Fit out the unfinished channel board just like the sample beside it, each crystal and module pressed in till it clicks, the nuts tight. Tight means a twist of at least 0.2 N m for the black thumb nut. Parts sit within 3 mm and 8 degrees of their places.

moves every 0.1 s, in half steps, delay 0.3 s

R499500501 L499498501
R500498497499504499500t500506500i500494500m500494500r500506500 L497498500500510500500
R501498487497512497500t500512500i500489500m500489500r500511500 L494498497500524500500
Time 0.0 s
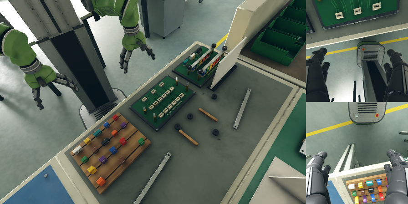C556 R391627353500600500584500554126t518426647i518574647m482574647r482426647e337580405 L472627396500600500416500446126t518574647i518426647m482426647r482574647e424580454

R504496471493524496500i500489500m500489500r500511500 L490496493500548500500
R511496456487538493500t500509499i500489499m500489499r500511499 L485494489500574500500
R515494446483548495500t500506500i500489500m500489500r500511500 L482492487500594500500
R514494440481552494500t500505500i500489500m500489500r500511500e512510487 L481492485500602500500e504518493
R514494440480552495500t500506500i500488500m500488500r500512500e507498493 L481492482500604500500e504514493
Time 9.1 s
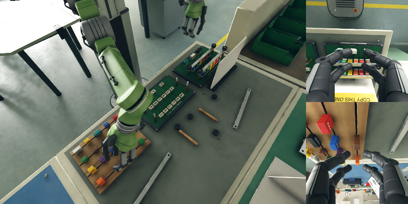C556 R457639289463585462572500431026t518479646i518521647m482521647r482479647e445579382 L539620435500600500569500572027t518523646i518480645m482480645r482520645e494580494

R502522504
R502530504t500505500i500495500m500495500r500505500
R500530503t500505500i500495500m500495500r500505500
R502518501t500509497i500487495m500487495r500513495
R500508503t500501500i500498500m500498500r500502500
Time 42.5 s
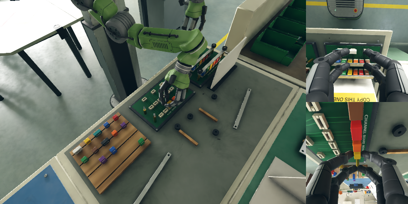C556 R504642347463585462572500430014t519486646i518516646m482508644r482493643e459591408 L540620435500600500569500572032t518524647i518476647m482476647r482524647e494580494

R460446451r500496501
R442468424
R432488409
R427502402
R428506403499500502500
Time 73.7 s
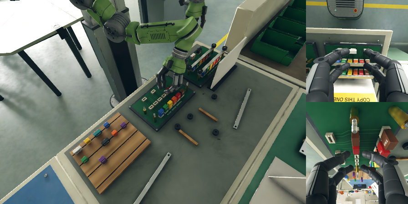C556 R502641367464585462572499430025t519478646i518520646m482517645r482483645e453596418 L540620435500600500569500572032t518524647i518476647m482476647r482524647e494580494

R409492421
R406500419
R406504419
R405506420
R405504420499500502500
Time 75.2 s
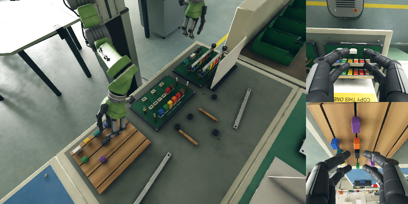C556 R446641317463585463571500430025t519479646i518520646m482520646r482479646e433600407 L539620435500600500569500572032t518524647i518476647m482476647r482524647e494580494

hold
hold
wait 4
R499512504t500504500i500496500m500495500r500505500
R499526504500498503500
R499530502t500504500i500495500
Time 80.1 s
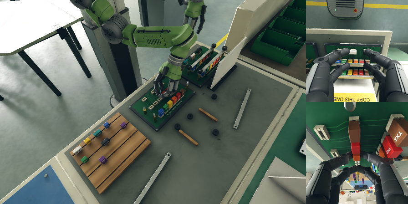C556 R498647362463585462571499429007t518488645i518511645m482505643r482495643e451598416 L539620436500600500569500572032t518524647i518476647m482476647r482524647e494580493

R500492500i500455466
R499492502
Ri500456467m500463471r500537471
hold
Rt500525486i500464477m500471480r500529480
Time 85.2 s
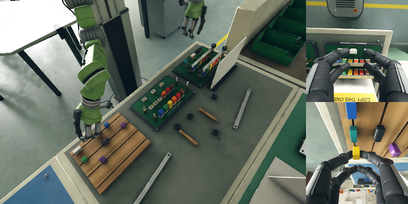C556 R427639314463585461572500431008t519487645i518511646m482506643r482496643e426602410 L539620435500600500569500572032t518524647i518476647m482476647r482524647e494580494

R604488569t500514494i500478490m500486493r500514493
R603490570t500513494i500480490m500487494r500513493
R603490570t500513495i500481491m500488495r500512494
R605490570t500512495i500482492m500489495r500511495
R605490570i500483492m500490495r500510495
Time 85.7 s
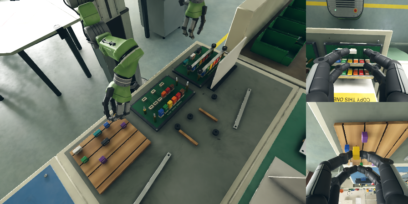C556 R450635329463584461572500431008t519487646i518511646m482506643r482495643e431602415 L540620435500600500569500572032t518524647i518476647m482476647r482524647e494580493

R604490569t500511495i500485493m500491496r500509496
R598500567t500509496i500486494m500493497r500507496
R590510560i500487495m500494497r500507497
R569528549i500488495r500506497
R544540532
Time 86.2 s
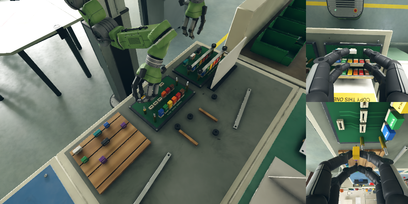C556 R480632349463584461572500430009t519487646i518511646m482506643r482495644e440599415 L540620435500600500569500572032t518524647i518476647m482476647r482524647e494580494

R520538516i500487495r500507497
R506526505
R499512502
hold
hold
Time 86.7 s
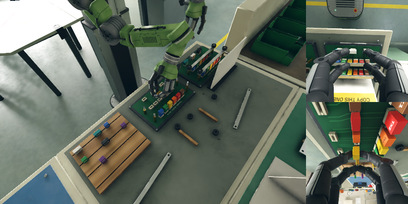C556 R493640357462584462572500430009t519486646i518511646m482507643r482495644e448598416 L540620435500600500569500572032t518524647i518476647m482476647r482524647e494580494

R500508500501498498500t499513495i500482492m500489495r500512495
R500516500t499523488i500468481m500475485r500525484
R498518499t500533479i500456466m500463471r500537470
R497516500
R497516500t500532480i500456467m500464473r500536472
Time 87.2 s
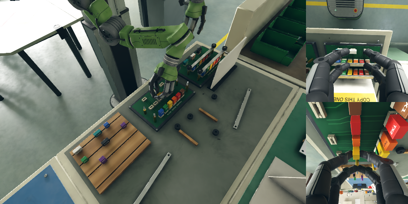C556 R493643357463585462572500431009t518487646i518511646m482507643r482495644e448599416 L540620435500600500569500572032t518524647i518476647m482476647r482524647e494580494

R499518502
R500518503t500532480i500455466m500464472r500537471
R498522503
R499522502
R499518502
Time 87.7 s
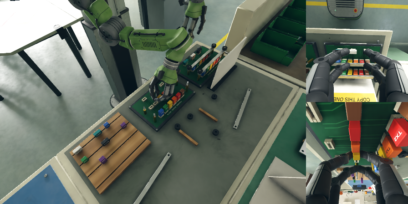C556 R493646357464585462572500431007t518488645i518511646m482505643r482496643e448599416 L539620435500600500569500572032t518524647i518476647m482476647r482524647e494580494

R499504502
R499492502
R499490502
R500492503
hold
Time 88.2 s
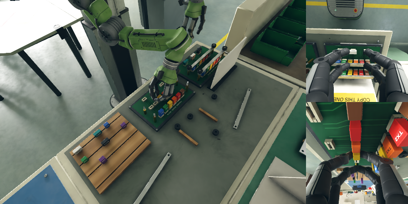C556 R493646357464585462572500431007t518488645i518511645m482505643r482496643e448599416 L539620436500600500569500572032t518524647i518476647m482476647r482524647e494580493

hold
R500496503t500525486i500463477m500471481r500530480
Rt500509496i500486494m500489495r500511495
Rt500499500i500500501m500500501r500500501
Rt500499500i500501500m500501500r500499500
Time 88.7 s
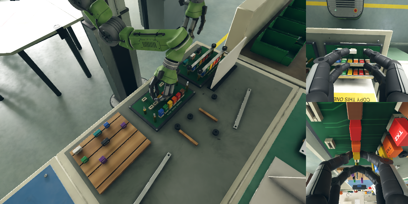C556 R493646357463585462572500431007t518488645i518511646m482505643r482496643e448599416 L540620435500600500569500572032t518524647i518476647m482476647r482524647e494580494

R500496503t500499499i500502499m500501499r500499499
R499494502t500499499i500502499m500501499r500499499
R499482502t500495500i500507499m500507500r500493500
R494470498t500493501i500507500m500509502r500489502
R473460479m500510502r500488502
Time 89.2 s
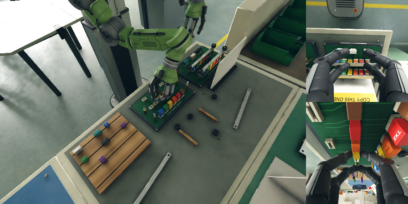C556 R493645357464585462572500431013t518485646i518513646m482508643r482494644e448599416 L540620435500600500569500572032t518524647i518476647m482476647r482524647e494580494

R449456458t500498501i500503501m500508503r500491502
R425470436
R412488424m500503501r500497501
R406502416
R404506415
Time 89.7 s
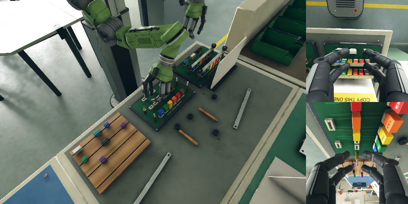C556 R487637351464585462573500431026t518478647i518520646m482519646r482481646e446599415 L540620435500600500569500572032t518524647i518476647m482476647r482524647e494580494

R404506415
R406504416
R406504416
R405506418
R405506418497502500500
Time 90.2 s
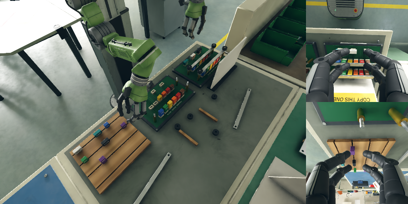C556 R462637329464585463572500431026t518479647i518521647m482521646r482480646e437600411 L540620435500600500569500572032t518524647i518476647m482476647r482524647e494580494

R406506416
R407504417
R412506421
R422506431
R436506445
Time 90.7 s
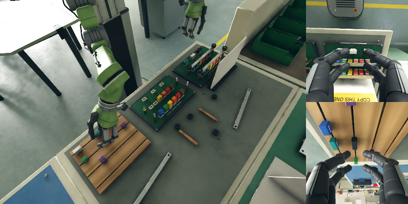C556 R438639307463585463571500430026t518479647i518521647m482521646r482479646e433599402 L539620435500600500569500572032t518524647i518476647m482476647r482524647e494580494

R459506465
R479506481
R492504494
hold
hold
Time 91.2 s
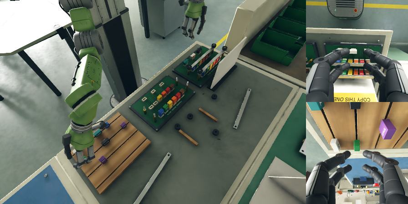C556 R421641292463585463571500430026t518479647i518521647m482521646r482479646e429595391 L539620435500600500569500572032t518524647i518476647m482476647r482524647e494580494

hold
hold
R500512503t500503500i500497500m500498500r500502500
R500526503499498502500t500505500i500495500m500495500r500505500
R500530503t500505500i500495500
R500524503t500505500i500495500m500495500r500505500
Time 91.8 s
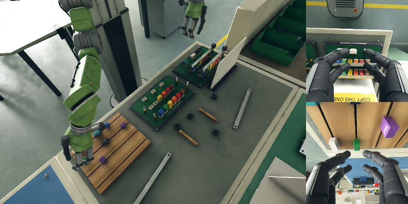C556 R421642291463585462572500430026t518479647i518521647m482521646r482479646e428595390 L539620435500600500569500572032t518524647i518476647m482476647r482524647e494580494

R500514503t500501500i500499500m500499500r500501500
Rt500510496i500486494m500487495r500513495
Rt500502500i500498500m500498500r500502500
R500494503t500508497i500489496m500490496r500510496
R500482503t500516493i500478490m500483492r500517492
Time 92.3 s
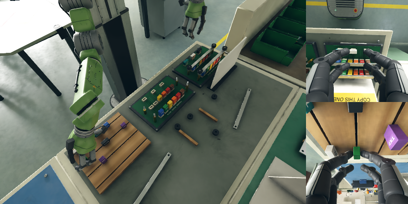C556 R421648291463585462572500431014t518485647i518515647m482516646r482485646e428596391 L539620435500600500569500572032t518524647i518476647m482476647r482524647e494580494

R505468507t500521489i500470483m500476486r500524486
R526452525t500516492i500476488m500484492r500516492
R549446548t500514494i500479490m500488494r500512494
R573454570t500512495i500482492m500491496r500510496
R588466582t500511496i500484493m500492497r500508497
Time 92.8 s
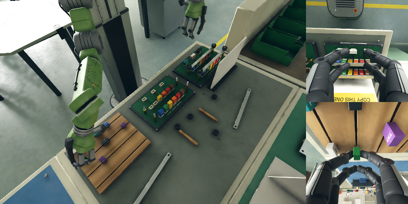C556 R421645291463584461572500431008t518488646i518512646m482505643r482495643e428596391 L539620435500600500569500572032t518524647i518476647m482476647r482524647e494580494

R596476588t500510496i500485494m500493497r500507497
R596482588t500509496i500487495m500495498r500505498
R595486590503502500500t500507497i500490496m500498499r500502499
R595484590t500505498i500492497m500500501r500500501
R598484589i500494498m500501501r500499501
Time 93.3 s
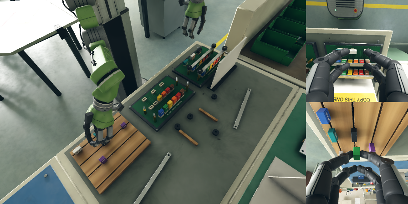C556 R440635308463584461573499431009t518488646i518512646m482506643r482494643e433599402 L539620435500600500569500572032t518524647i518476647m482476647r482524647e494580494

R596486591t500504499m500501501r500499501
R596484591i500496499m500502501r500498501
R595488590t500503499i500496499m500503501r500497501
R590504583t500503499i500497499m500503501r500497501
R582522574t500502499i500497499r500497500
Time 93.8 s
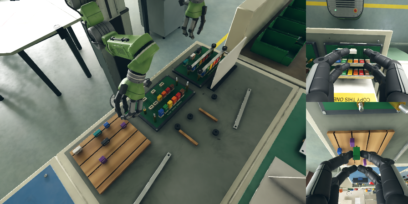C556 R465631331463585461572500431010t518487646i518513646m482508645r482493645e438599410 L539620435500600500569500572032t518524647i518476647m482476647r482524647e494580494

R558542553i500498499m500502500
R534554532t500501499m500502500r500498500
R512548514t500502499
R502530507t500505499i500493498m500497499r500503499
R498512503500500497500t500508497i500488496m500491497r500509497
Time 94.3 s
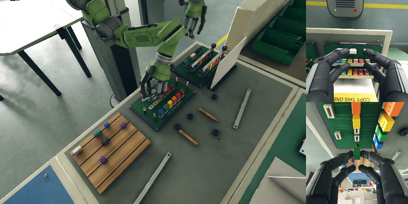C556 R487634351463584462572500431011t518487647i518514647m482511646r482489645e446598414 L540620435500600500569500572032t518524647i518476647m482476647r482524647e494580494

R499502502t500512495i500482492m500486494r500514494
Rt500510496i500485494m500491496r500509496
Rt500507497i500490496m500497499r500503499
R499500502i500489496m500497499r500503499
R497508500t500516493i500477489m500486493r500514493
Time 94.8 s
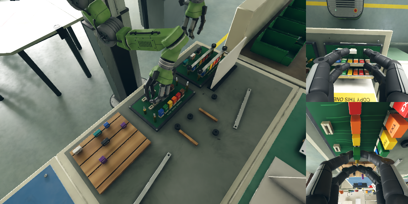C556 R488642353463585462572500430009t518488646i518513646m482506644r482494644e446599415 L540620435500600500569500572032t518524647i518476647m482476647r482524647e494580494

R497516500498500499500t500524486i500466479m500474483r500526483
R497520500t500526486i500464478m500472482r500527482
R499518502r500527483
R498516503t500526486i500463477r500527483
R499518502m500472482
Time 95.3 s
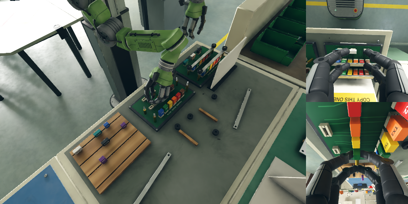C556 R488644352463585461572499430008t518489646i518512646m482505643r482495643e445600415 L540620435500600500569500572032t518524647i518476647m482476647r482524647e494580494

R499520502m500473482
R499524502
R497522500
R497520500t501526485m500472482r500528482
R497506500
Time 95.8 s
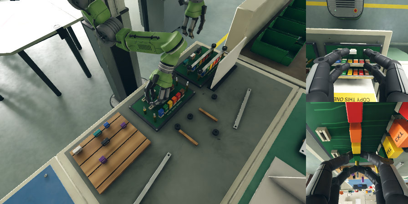C556 R488647352464585461572498430007t517489646i518512646m482505643r482495643e445600415 L539620436500600500569500572032t518524647i518476647m482476647r482524647e494580493

R499494502
R499492502t501527484i500462475m500471480r500529480
hold
hold
hold
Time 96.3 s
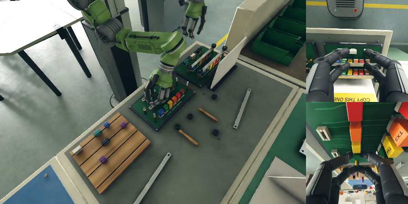C556 R488646352464585462572499430007t518488646i518512646m482505643r482495643e445600415 L540620435500600500569500572032t518524647i518476647m482476647r482524647e494580493

R500496503t500521489i500470483m500477486r500523486
R500498503t500507497i500489496m500492496r500508496
Rt500499500i500501500m500501500r500499500
R499498502t500499500i500501500m500501500
R499496502t500499500i500501500m500501500r500499500
R499492502t500498500i500501500m500501500r500498500
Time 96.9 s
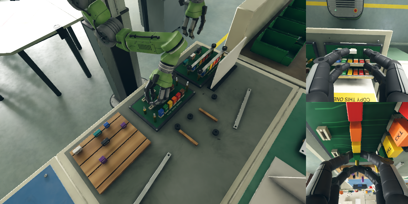C556 R488646352463585461572499430009t518488646i518512646m482506643r482495643e445600415 L540620435500600500569500572032t518524647i518476647m482476647r482524647e494580494

R499482502t500495500i500505500m500507501r500493501
R496466499t500493500i500507500m500510502r500490502
R475446490t500495500i500506500m500511502r500490502
R450434479499500502500r500492502
R417452463i500501500m500505501
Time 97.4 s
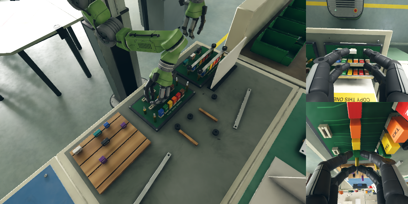C556 R488643353464585461572499430017t518483646i518516647m482510644r482490644e445600415 L540620435500600500569500572032t518524647i518476647m482476647r482524647e494580494

R393480449499502504500r500497501
R378502442498502506500
R376510441
R378516442496500505500r500499500
R384520447
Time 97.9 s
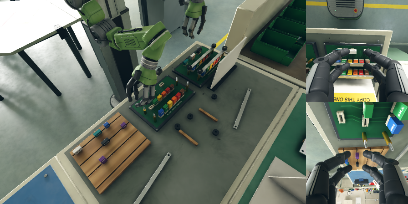C556 R470633344463584461572499430026t518479646i518521647m482520646r482480646e438600416 L540620436500600500569500572032t518524647i518476647m482476647r482524647e494580494

R401524455
R423526465498500503500
R453526479
R477522490
R491512498497500500500
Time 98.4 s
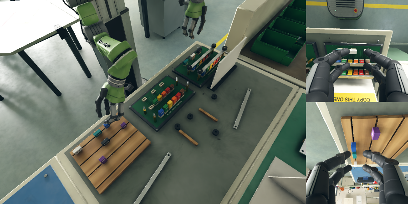C556 R442638330461583460572500430026t518479646i518521647m482520646r482479646e427603419 L539620435500600500569500572032t518524647i518476647m482476647r482524647e494580494

hold
hold
hold
R499514502t500505500i500495500m500496500r500504500
R499528502
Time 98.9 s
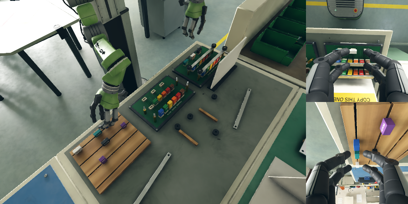C556 R437642327460582459572500430026t518479646i518521647m482520646r482479646e426604420 L540620435500600500569500572032t518524647i518476647m482476647r482524647e494580493

R499532502i500495500r500504500
R499526502t500504500i500495500m500496500r500504500
R499514502t500501500i500499500m500499500r500502500
Rt500509497i500487495m500488496r500512496
Rt500520490i500472485m500473486r500528486
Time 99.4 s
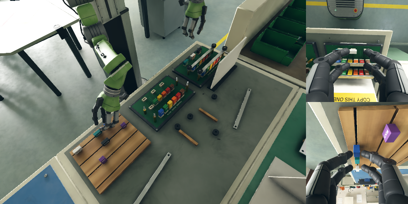C556 R437647327460582459571500430016t518484646i518516647m482517646r482483646e425604420 L540620435500600500569500572032t518524647i518476647m482476647r482524647e494580494

Rt500527485i500463477m500464478r500536478
R500484503t500524487i500467480m500475484r500525484
R506468505t500521489i500469483m500478488r500522488
R530450516t500519491i500471485m500481490r500519490
R561444530t500518491i500473486m500482491r500518491
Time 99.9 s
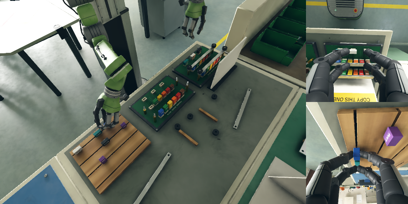C556 R437648327460582459572500430008t518488645i518512645m482505642r482495642e425604421 L539620435500600500569500572032t518524647i518476647m482476647r482524647e494580494

R590448540t500517492i500475487m500484491r500516491
R610460548t500515493i500477489m500486493r500514493
R619468553t500514494i500479490m500488494r500512494
R620474554t500513495i500481492m500489495r500511495
R615488552t500512495i500482492m500490496r500509495
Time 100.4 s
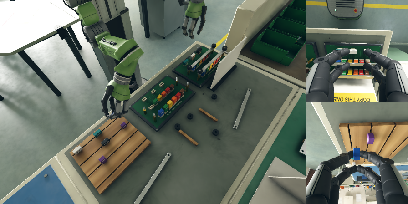C556 R451636334460582458572499430008t518488645i518512645m482505643r482495643e428603419 L539620435500600500569500572032t518524647i518476647m482476647r482524647e494580493

R604504549t500511495i500484493m500492496r500508496
R578528536t500510496i500486494m500494497r500506497
R548546523t500508496i500488495m500496498r500504498
R520544510t500507497i500489496m500497499r500503499
R506530505i500490496m500498499r500502499
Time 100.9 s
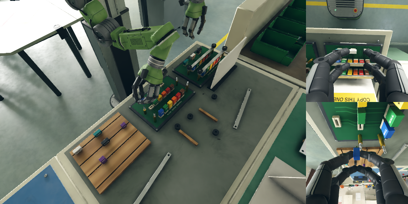C556 R480633346460581458572500430009t518488646i518512646m482506643r482494643e442599415 L540620435500600500569500572032t518524647i518476647m482476647r482524647e494580494

R500514503t500508497m500497499r500503499
Ri500489495m500496498r500504498
hold
hold
R497506500t500512495i500484493m500491496r500509496
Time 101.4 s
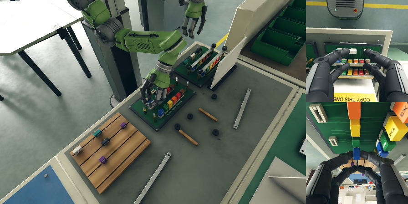C556 R484641348460582459571500430009t518487646i518512646m482506643r482493644e445600414 L540620435500600500569500572032t518524647i518476647m482476647r482524647e494580494

R497516500t500522488i500470483m500477486r500523486
R498518499t500533479i500457468m500465473r500536473
R497518500i500456467m500465472r500536472
R497518500t500533479i500455467m500465473
R499518502t500532479
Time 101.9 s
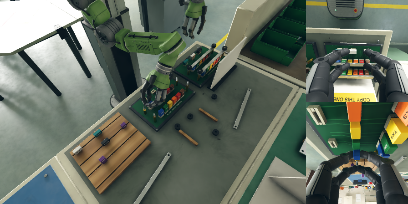C556 R484643348460582459572500430008t518488646i518512646m482505643r482494643e444600415 L540620435500600500569500572032t518524647i518476647m482476647r482524647e494580494

R499518502
R499522502
R497522500
R498518499
R498506499
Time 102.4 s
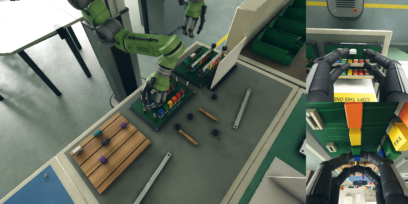C556 R484646348460582458572499430007t518489645i518511645m482505642r482495642e444600415 L539620436500600500569500572032t518524647i518476647m482476647r482524647e494580493

R500492500
R500490500502500501500
hold
hold
hold
